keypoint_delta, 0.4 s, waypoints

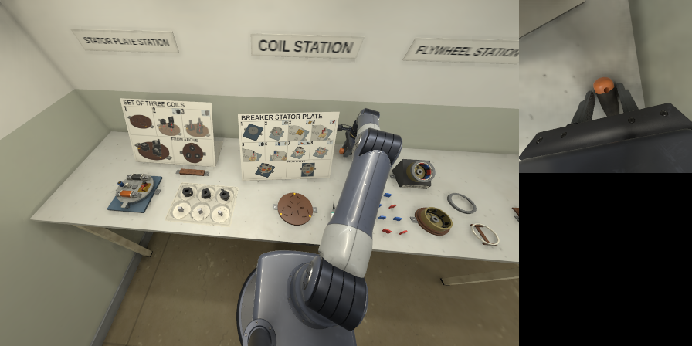R 456 661 650, 0 99 12, 10 -12 99, 43. Base. Head 6 53. Camera 1531, 0 80 61, 100 0 0

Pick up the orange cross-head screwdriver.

R500501500503495538496503463 E500500
